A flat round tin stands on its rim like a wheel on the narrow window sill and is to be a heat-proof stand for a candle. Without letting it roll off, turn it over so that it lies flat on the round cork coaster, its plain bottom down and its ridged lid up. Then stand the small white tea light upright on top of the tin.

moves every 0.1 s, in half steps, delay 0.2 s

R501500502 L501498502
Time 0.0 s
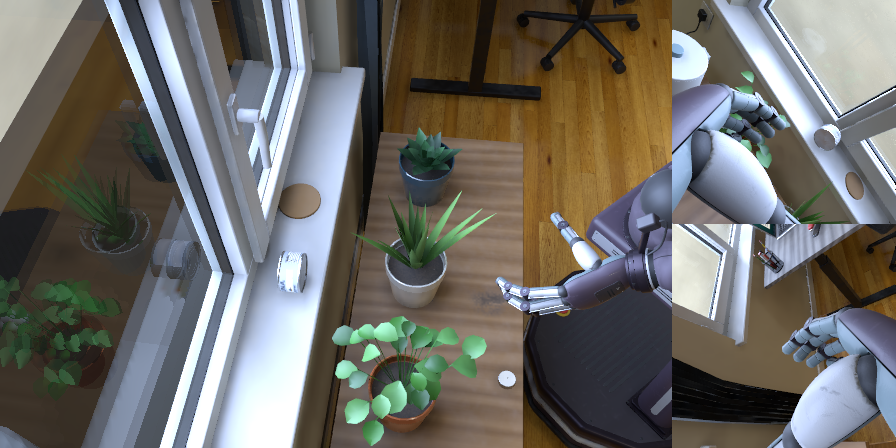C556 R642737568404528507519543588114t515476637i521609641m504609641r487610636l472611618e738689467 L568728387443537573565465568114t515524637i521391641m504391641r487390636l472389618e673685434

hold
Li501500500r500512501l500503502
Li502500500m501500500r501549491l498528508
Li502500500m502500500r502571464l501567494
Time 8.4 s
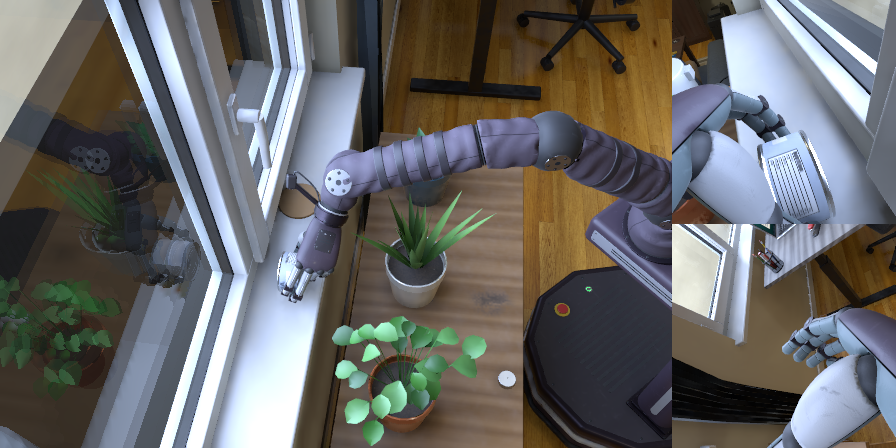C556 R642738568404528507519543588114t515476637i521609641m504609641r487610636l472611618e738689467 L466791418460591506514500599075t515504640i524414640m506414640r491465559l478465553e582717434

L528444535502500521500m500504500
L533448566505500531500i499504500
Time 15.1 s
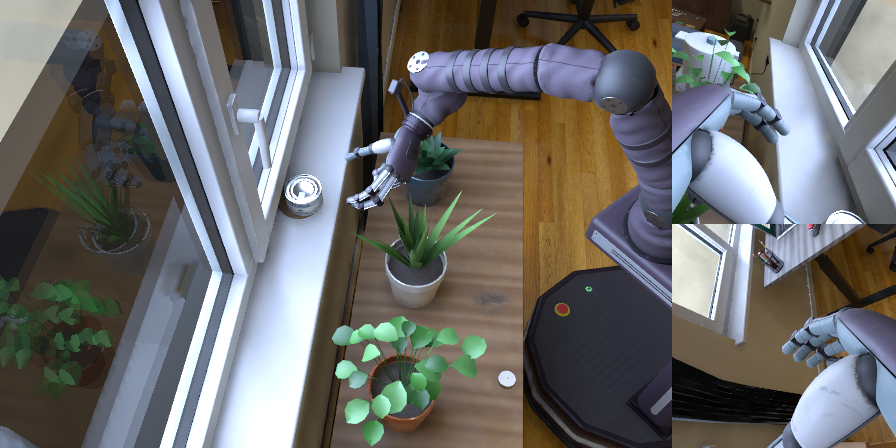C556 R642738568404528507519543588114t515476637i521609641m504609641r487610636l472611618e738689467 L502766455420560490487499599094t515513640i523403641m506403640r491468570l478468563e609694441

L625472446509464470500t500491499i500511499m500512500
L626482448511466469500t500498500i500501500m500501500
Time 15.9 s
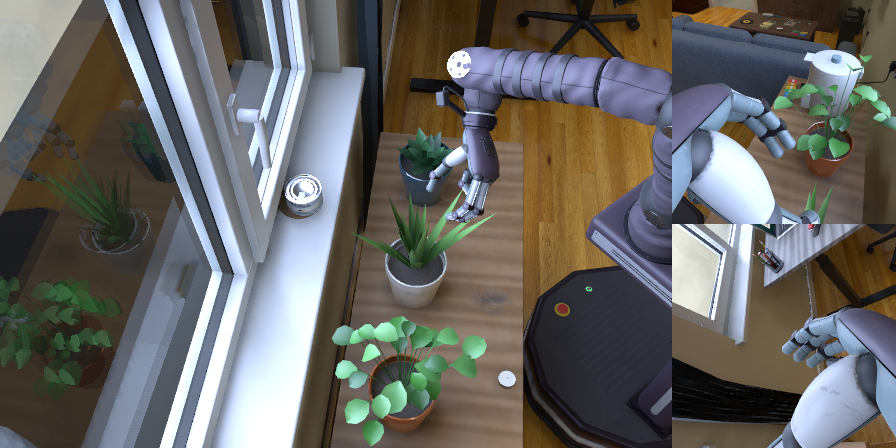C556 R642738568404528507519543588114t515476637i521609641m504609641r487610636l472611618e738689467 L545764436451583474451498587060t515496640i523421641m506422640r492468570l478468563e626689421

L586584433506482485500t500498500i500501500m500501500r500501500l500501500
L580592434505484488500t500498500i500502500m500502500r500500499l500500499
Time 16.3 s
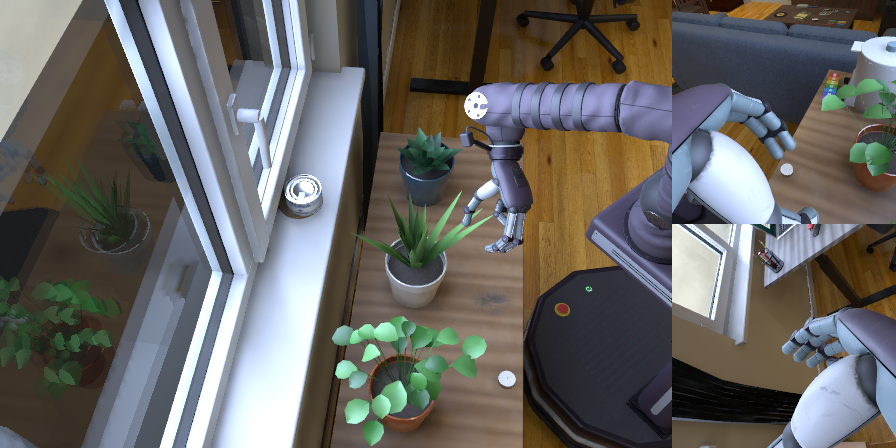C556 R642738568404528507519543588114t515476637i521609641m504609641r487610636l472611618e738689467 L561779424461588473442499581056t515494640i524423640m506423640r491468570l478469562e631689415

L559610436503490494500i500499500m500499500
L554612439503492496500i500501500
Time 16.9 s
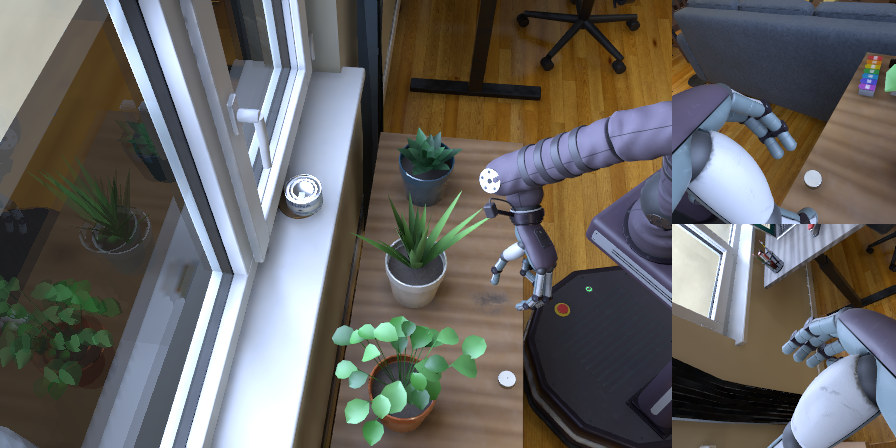C556 R642737568404528507519543588114t515476637i521609641m504609641r487610636l472611618e738689467 L576808408467590472435500576056t515494640i524423641m506423640r491468570l478469563e626689418

L538620441504494498500
L530616443504494498500e377552580
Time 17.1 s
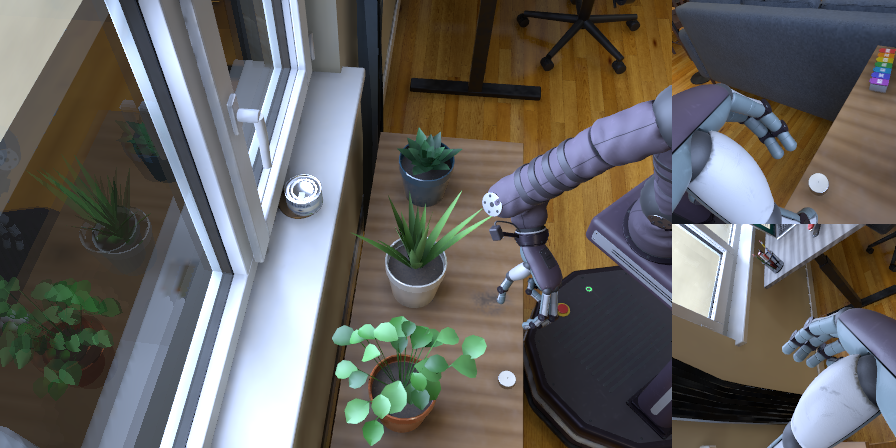C556 R642737568404528507519543588114t515476637i521609641m504609641r487610636l472611618e738689467 L580819403468590471434500575056t515494640i524423641m506423640r491468570l478469563e618691423

L523612449e373570580
L512594459502496499500
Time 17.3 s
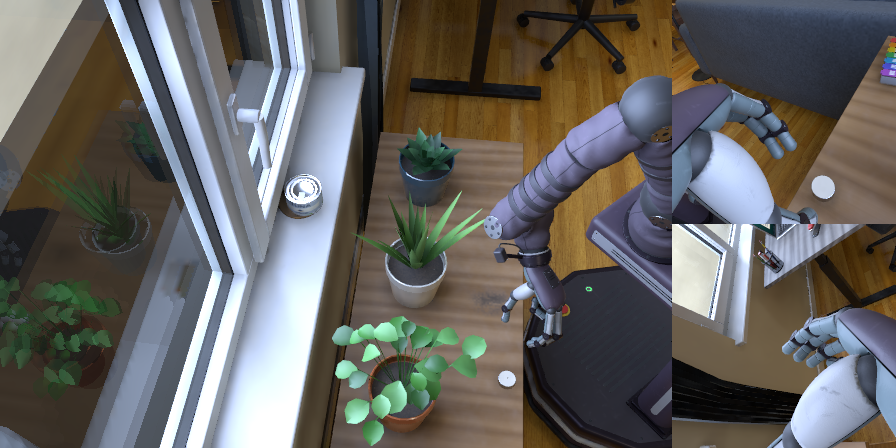C556 R642737568404528507519543588114t515476637i521609641m504609641r487610636l472611618e738689467 L582827399469591471432500574056t515494640i524423641m506423640r491468570l478469563e613693426

L503570471
L498542483
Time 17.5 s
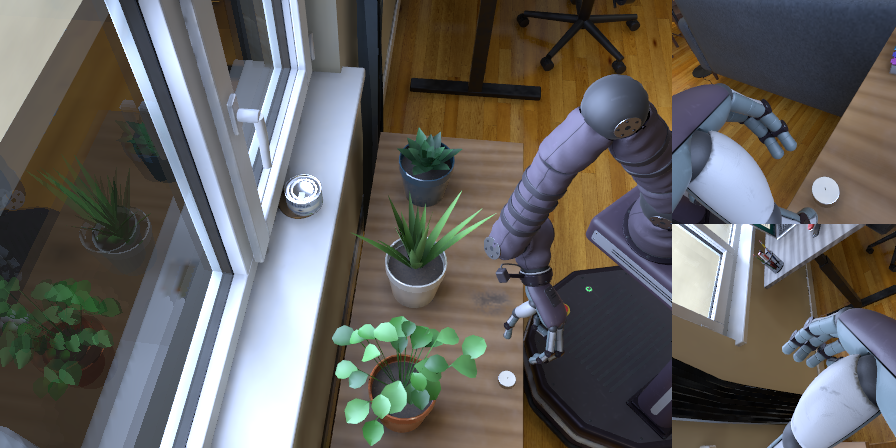C556 R642738568404528507519543588114t515476637i521609641m504609641r487610636l472611618e738689467 L584838393470591472431500573056t515494640i524423641m506423640r491468571l478469563e597702437

hold
hold
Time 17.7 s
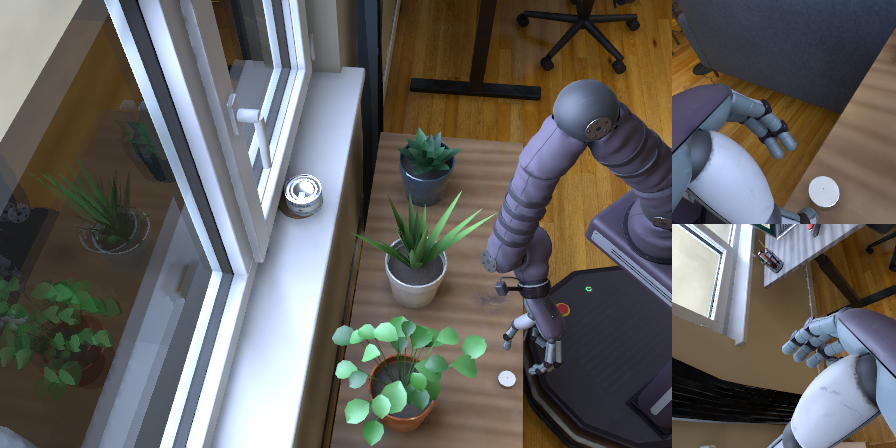C556 R642738568404528507519543588114t515476637i521609641m504609641r487610636l472611618e738689467 L584842392470591472431500572056t515494640i524423641m506423640r491468571l478469563e593704438

hold
hold
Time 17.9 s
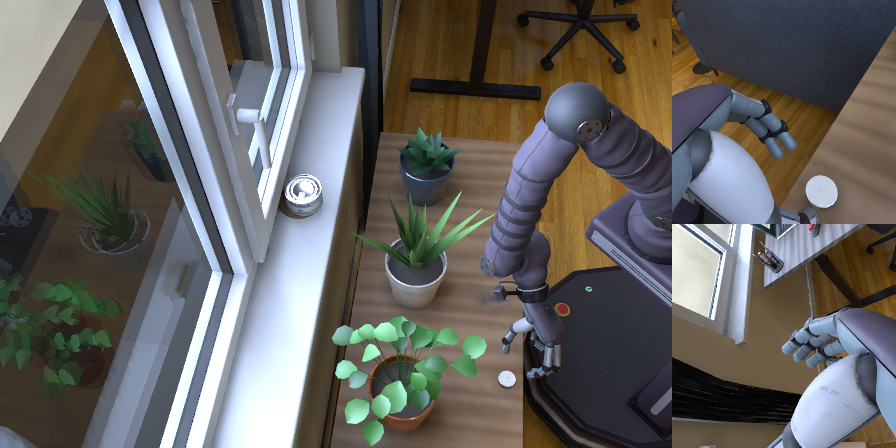C556 R642738568404528507519543588114t515476637i521609641m504609641r487610636l472611618e738689467 L583844391470591472431500572056t515494640i524423641m506423640r491468571l478469563e591707439

hold
hold
L501500502
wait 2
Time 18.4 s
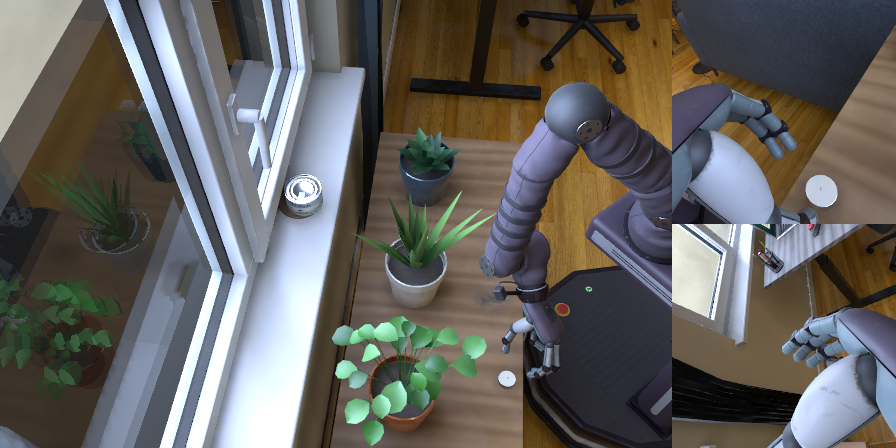C556 R642738568404528507519543588114t515476637i521609641m504609641r487610636l472611618e738689467 L583844391470591472431500572056t515494640i524423641m506423640r491468571l478469563e591707439

hold
L499506498t500499500i500501500
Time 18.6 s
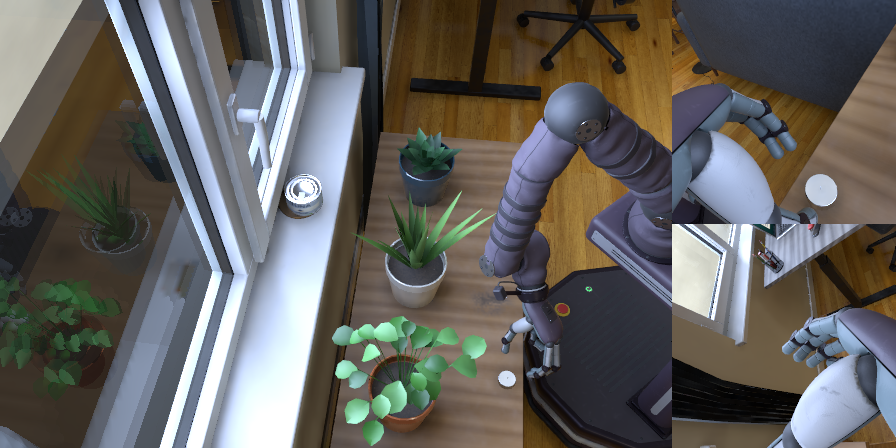C556 R642738568404528507519543588114t515476637i521609641m504609641r487610636l472611618e738689467 L583844391470591472431500572056t515494640i524423641m506423640r491468570l478469563e590707439

L497516495t501495500i500503500m500502500r500500498l500500498
L492534489t500499500i500501500m499500500r500500499l500500499
L487550484t500496500i500502500m500502500r500500499
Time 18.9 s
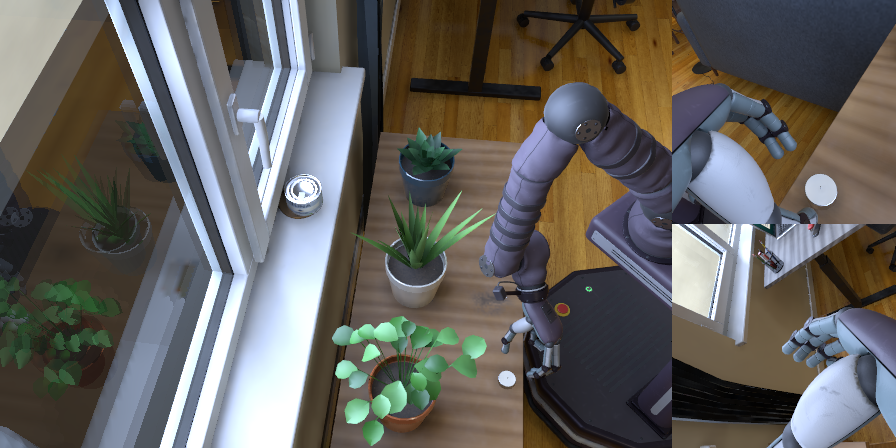C556 R642738568404528507519543588114t515476637i521609641m504609641r487610636l472611618e738689467 L583845391470591472431499572055t515493640i524423641m506423640r491468570l478469563e589708440

L483558482t500501500i500500499m500501500r500500501l500500501
L485556481
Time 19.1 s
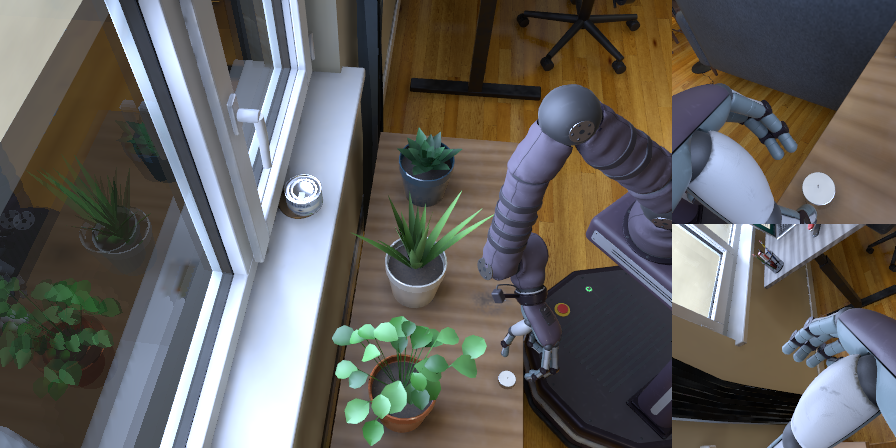C556 R642738568404528507519543588114t515476637i521609641m504609641r487610636l472611618e738689467 L582848390470591472431500572052t515491640i524425641m506423640r491468569l478468562e585713442

L490544485i500499500
L493530490
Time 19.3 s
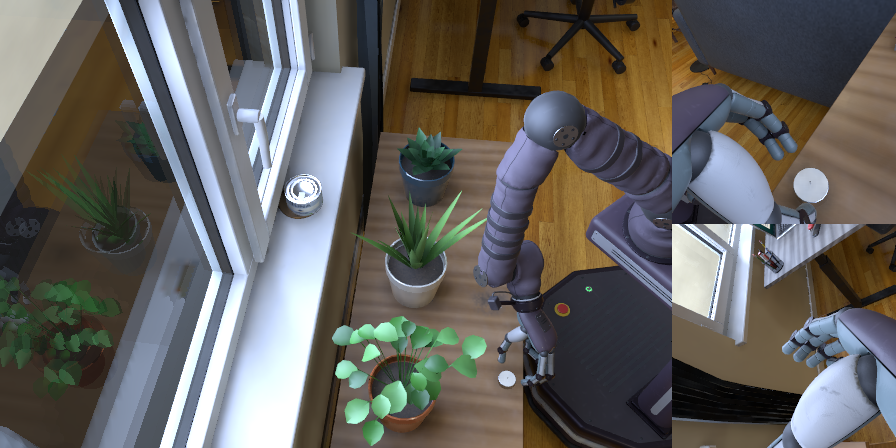C556 R642738568404528507519543588114t515476637i521609641m504609641r487610636l472611618e738689467 L581853388470591472431500572051t515491640i524425640m506424640r491468570l478469562e580718443

L495516496
hold
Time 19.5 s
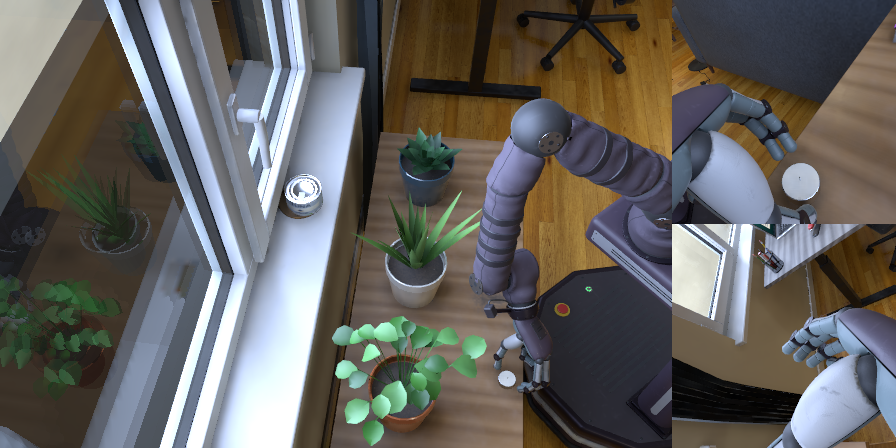C556 R642738568404528507519543588114t515476637i521609641m504609641r487610636l472611618e738689467 L580857387470591472431500572052t515492640i524425640m506424640r491468570l478468563e578722444

Lm500499502
L498504501t500488500i500512500m500510502
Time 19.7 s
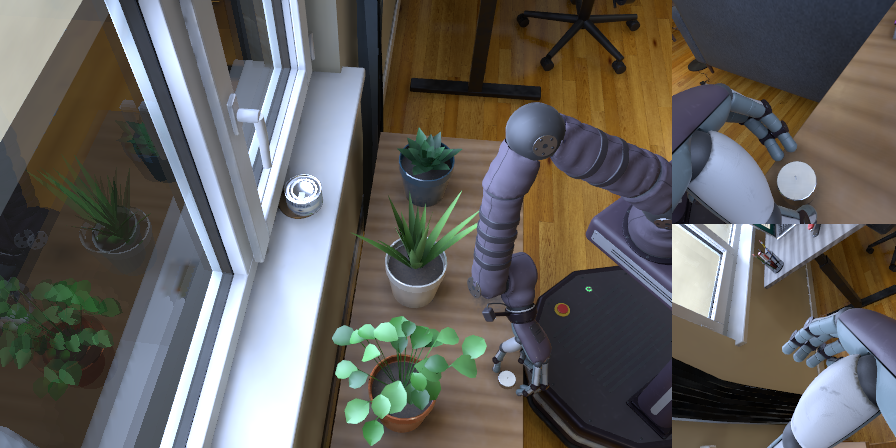C556 R642738568404528507519543588114t515476637i521609641m504609641r487610636l472611618e738689467 L579858387470591471431500572052t515492640i524424641m506426639r491468570l478468563e577723444

hold
Li500513500m500510502
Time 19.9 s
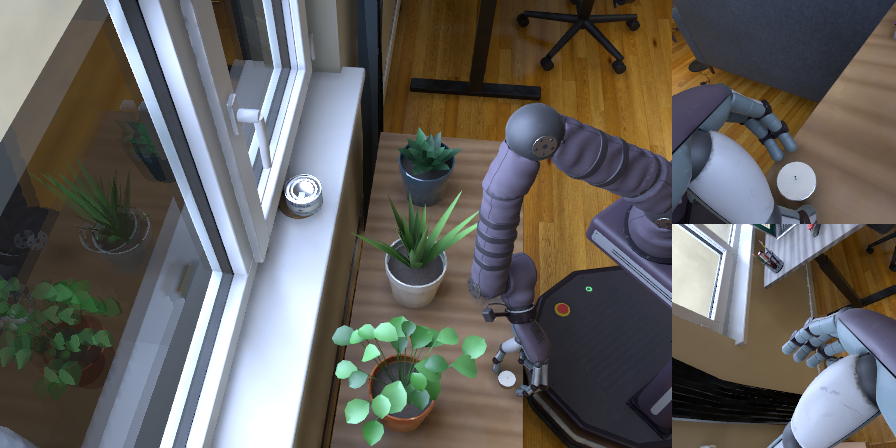C556 R642738568404528507519543588114t515476637i521609641m504609641r487610636l472611618e738689467 L580858386471591471431501572051t515492640i524425641m506426639r491468570l478468563e577723444

Lt500501500i500502500m499504501
Lt500504500i500500499m499504501
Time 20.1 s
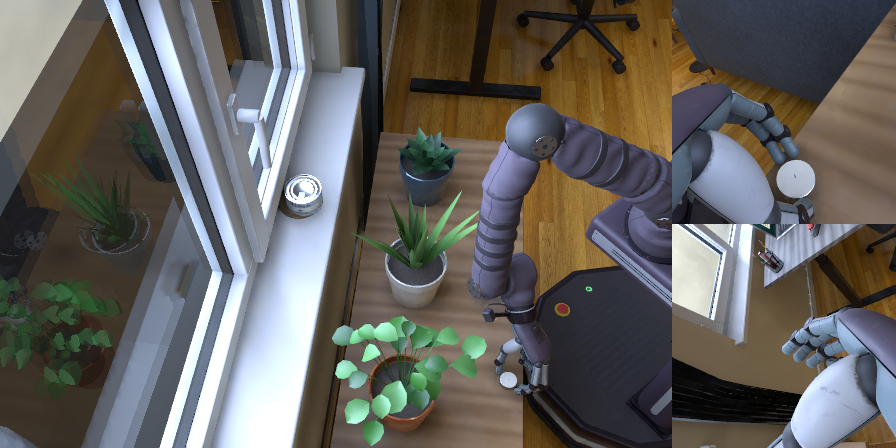C556 R642738568404528507519543588114t515476637i521609641m504609641r487610636l472611618e738689467 L580858386471591471431501572036t515483640i524434641m507431640r491468570l478468563e577723444

Lm499504501
hold
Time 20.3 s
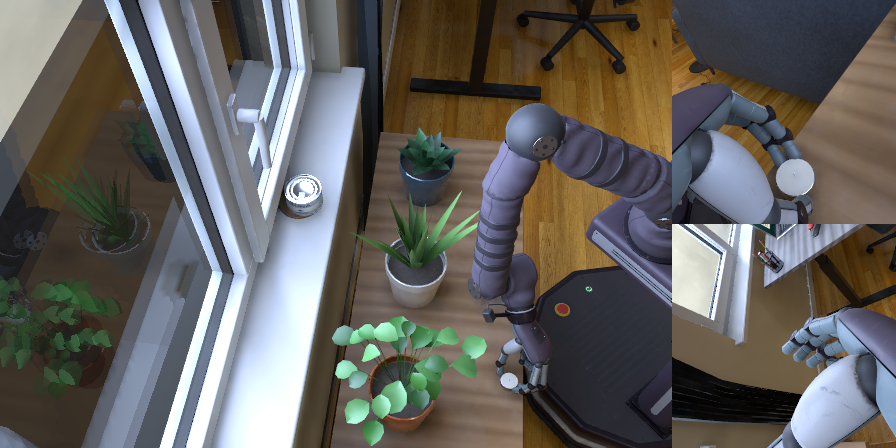C556 R642738568404528507519543588114t515476637i521609641m504609641r487610636l472611618e738689467 L580858386471591471431501572034t515483640i524435642m507434640r491468570l478468563e577723444

Lm500504501
Lm500504501
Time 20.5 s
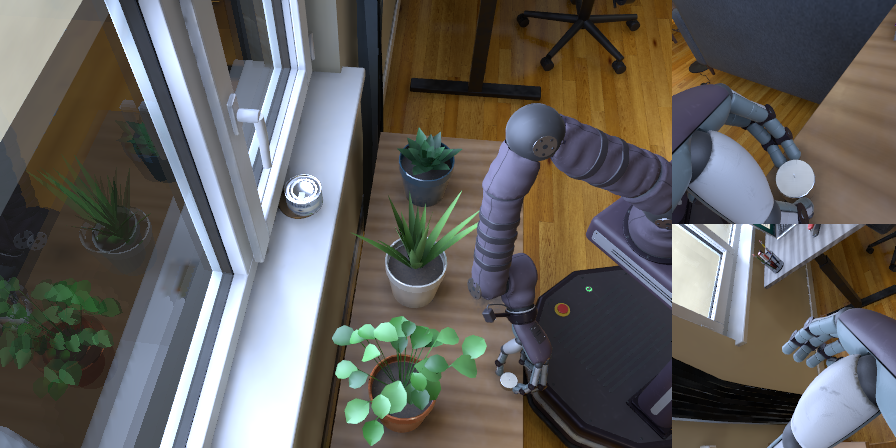C556 R642738568404528507519543588114t515476637i521609641m504609641r487610636l472611618e738689467 L580858386471591471431501572036t515486640i524435640m507435640r491468570l478468563e577723444

Lt500497499m500500501
Lt501492499i499502500m499501500r500500498l500500498
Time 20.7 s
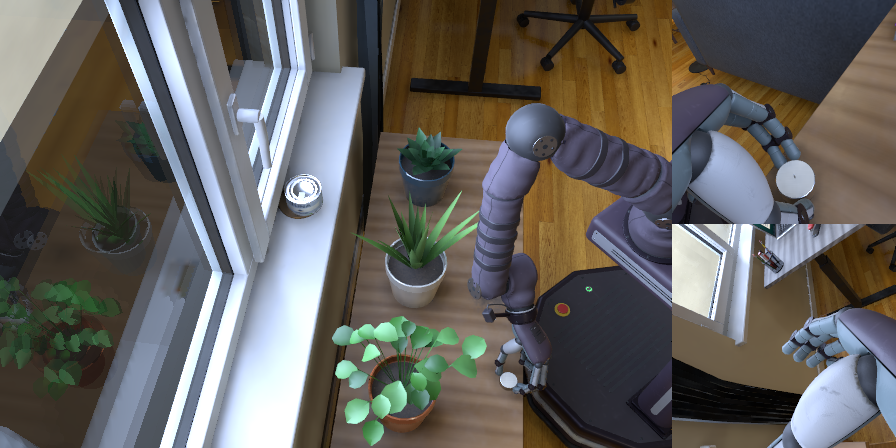C556 R642738568404528507519543588114t515476637i521609641m504609641r487610636l472611618e738689467 L580858386471591471431501572036t515486640i524435640m507436640r491468570l478468563e577723444

Lt501491499i499503500r500500496l500500497
Lt500494499m499502500
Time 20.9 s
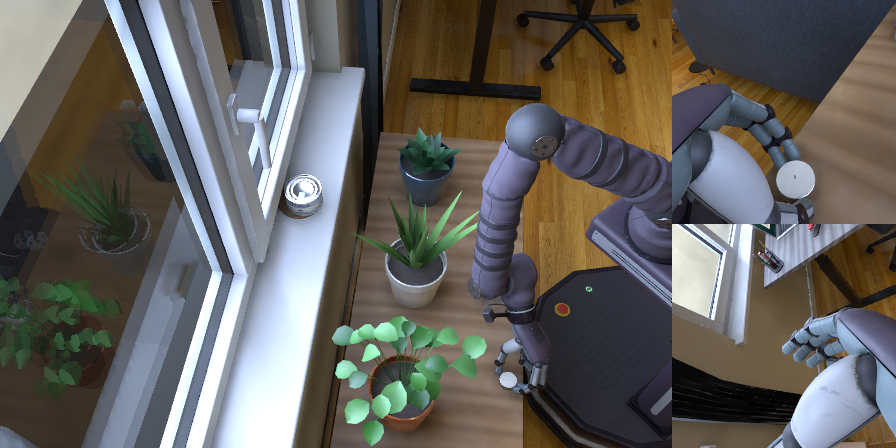C556 R642738568404528507519543588114t515476637i521609641m504609641r487610636l472611618e738689467 L580858386471591471431501572034t515484639i524435640m507436639r491468570l478468562e577723444

Li500504499m500503500r500500496l500499497
Lr500499496l500499497
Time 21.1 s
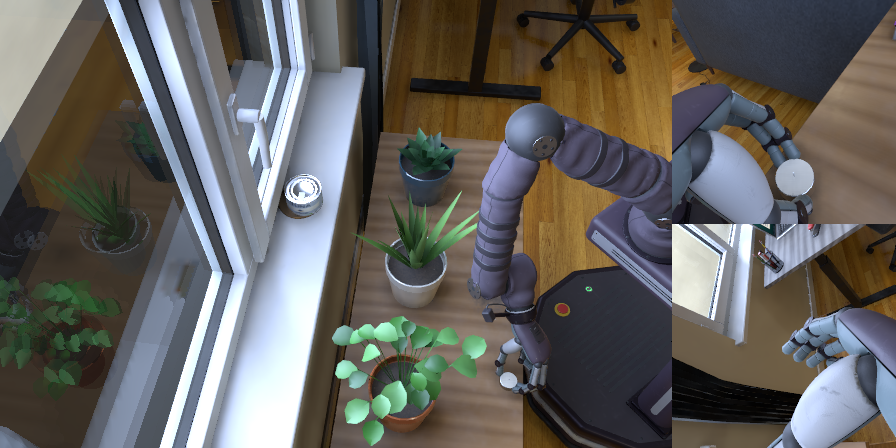C556 R642738568404528507519543588114t515476637i521609641m504609641r487610636l472611618e738689467 L579858386471591471431501572032t515483639i523435641m507435639r491468567l478468560e577723444

Lt500495500l500499497
Lr500499497l500499497
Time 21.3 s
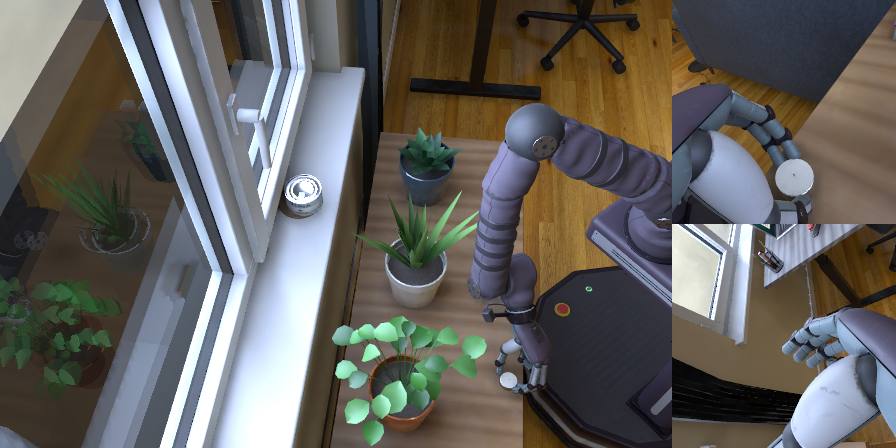C556 R642738568404528507519543588114t515476637i521609641m504609641r487610636l472611618e738689467 L579858386471591471431501572032t515483639i524436641m507435639r491467564l478468558e577723444

hold
L497502504t501494499r500499497l500499498
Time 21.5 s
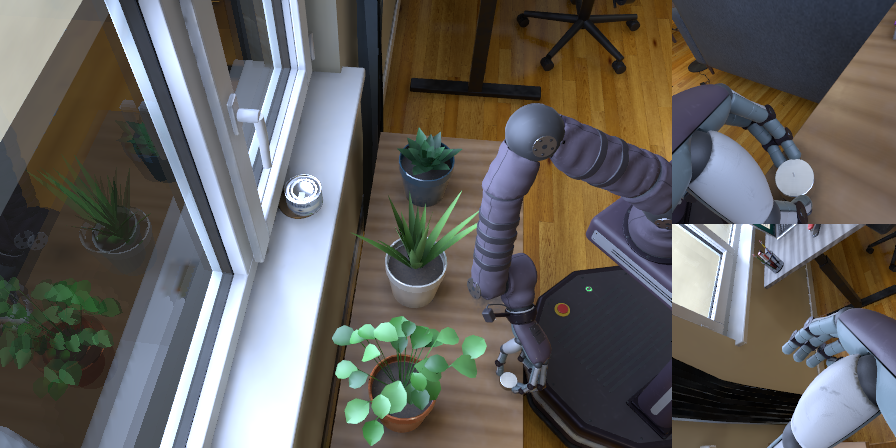C556 R642738568404528507519543588114t515476637i521609641m504609641r487610636l472611618e738689467 L579858386471591471431501572032t515483640i524436640m507435639r491467562l478467556e577723444

L498490505
L500474509m499503501r499498498l499499498
L501442515500504500500m499504500
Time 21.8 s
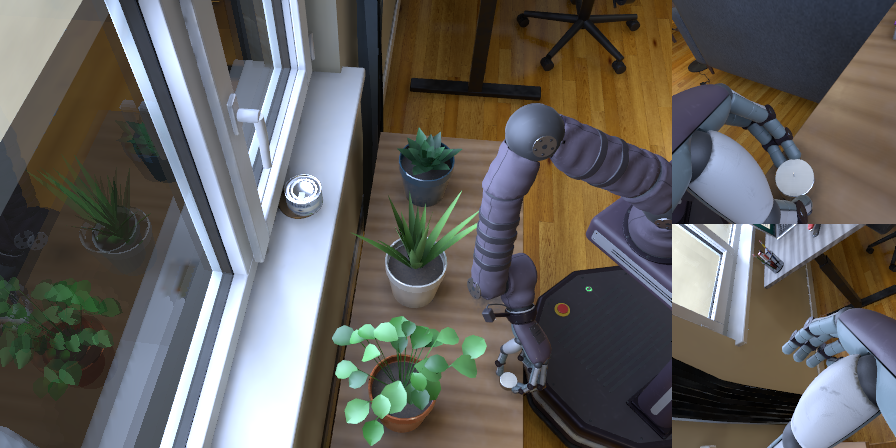C556 R642738568404528507519543588114t515476637i521609641m504609641r487610636l472611618e738689467 L579858386471591471431500572032t515483640i524436640m507435639r491466560l478466555e578722444

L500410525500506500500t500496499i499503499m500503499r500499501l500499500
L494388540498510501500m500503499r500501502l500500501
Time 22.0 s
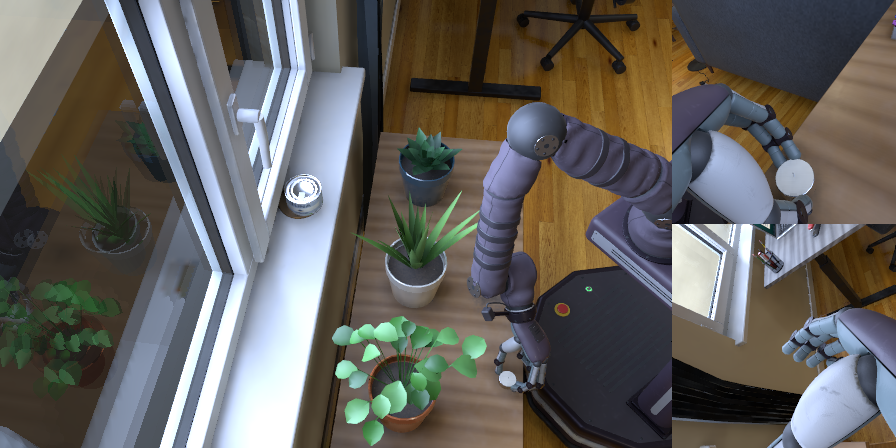C556 R642738568404528507519543588114t515476637i521609641m504609641r487610636l472611618e738689467 L579856387470591472431500572032t515483639i524436640m506436640r491465559l477466554e580718443

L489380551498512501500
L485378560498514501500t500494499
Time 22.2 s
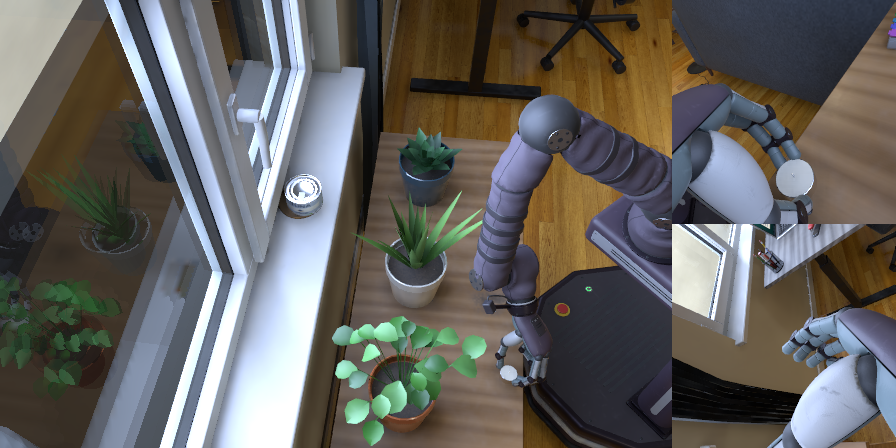C556 R642737568404528507519543588114t515476637i521609641m504609641r487610636l472611618e738689467 L579848390470591472433500574032t515483639i524436640m506436640r491464560l477465554e589708440

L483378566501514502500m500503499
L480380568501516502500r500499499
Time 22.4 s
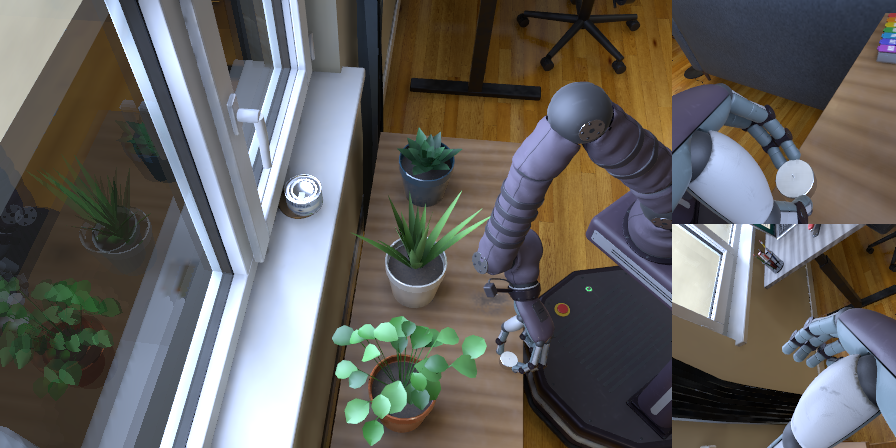C556 R642738568404528507519543588114t515476637i521609641m504609641r487610636l472611618e738689467 L577837394468591473436500576032t515483639i523436640m506436640r491465561l477466554e600699435

L479382570498518501500l500500499
L475382572498518501500t500494500
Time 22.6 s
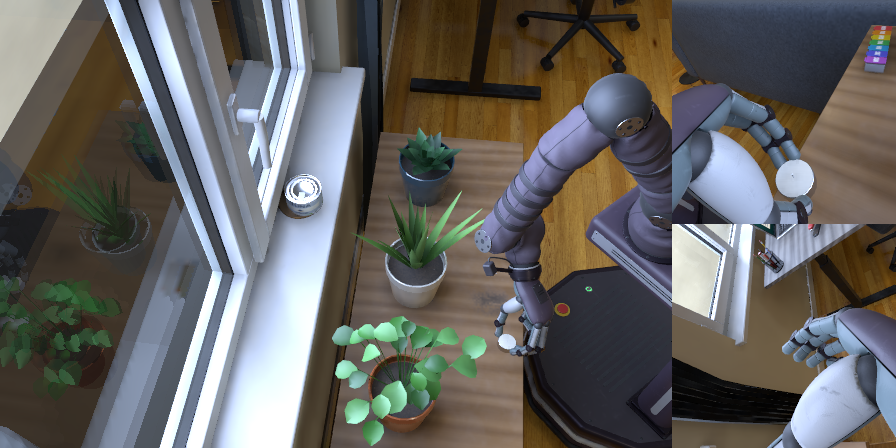C556 R642738568404528507519543588114t515476637i521609641m504609641r487610636l472611618e738689467 L575827400467591475439500579032t515483639i523436640m506436640r491466561l477466554e612693428

L475384575498518501500
L473384576499518503500
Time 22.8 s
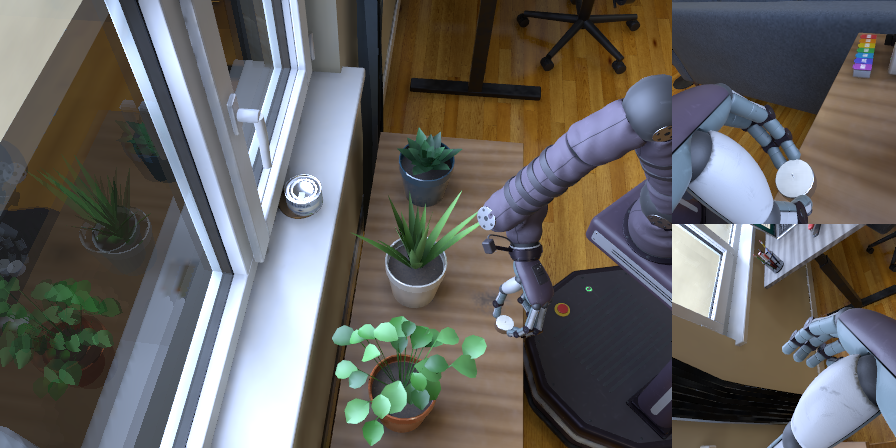C556 R642737568404528507519543588114t515476637i521609641m504609641r487610636l472611618e738689467 L574820404466591476442500582032t515483639i523436640m506436640r491465560l477466554e617691425

L473384576499520503500
L470384575498520501500
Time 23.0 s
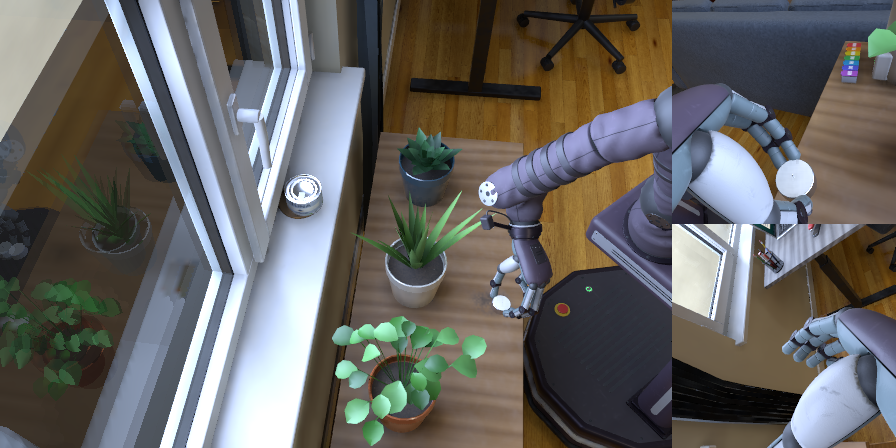C556 R642737568404528507519543588114t515476637i521609641m504609641r487610636l472611618e738689467 L571810411464591478447500585032t515483640i523436640m506436640r491465560l477466553e625690419

L467386577498520501500
L462388577498520501500
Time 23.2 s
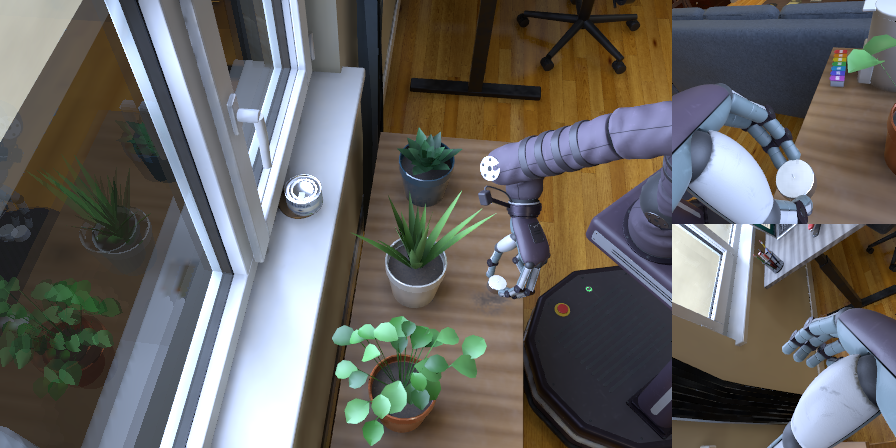C556 R642737568404528507519543588114t515476637i521609641m504609641r487610636l472611618e738689467 L568797419462590480453500588032t515483640i523436640m506436640r491465560l477466553e632690413

L458390577500520500500
L451392577500518500500
